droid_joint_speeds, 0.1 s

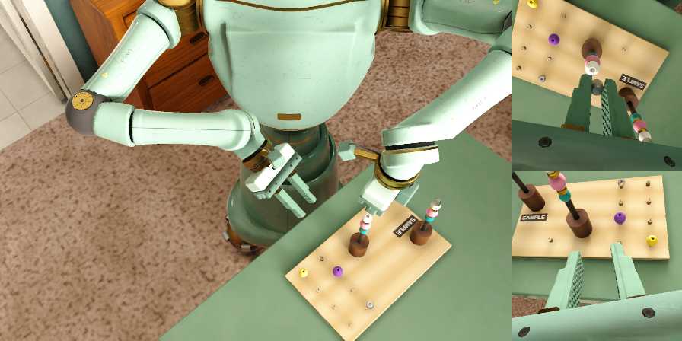R joints 92 33 -93 124 -150 56 -146, 462 36 134, 43 66 -62, 84 -54 0, 30. L joints 133 33 -121 95 151 -92 132, 497 165 208, -6 -8 -99, -82 58 0, 12. Torso joints 298. Camera 945 10 1020, -53 -7 -84, -6 100 -5

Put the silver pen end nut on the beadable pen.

[-0.46, -0.45, -0.04, -0.64, -0.29, -0.65, -0.03, 0.73, -0.07, -0.01, -0.03, 0.03, -0.12, 0.17, 0.10, 1.00, 0.001]
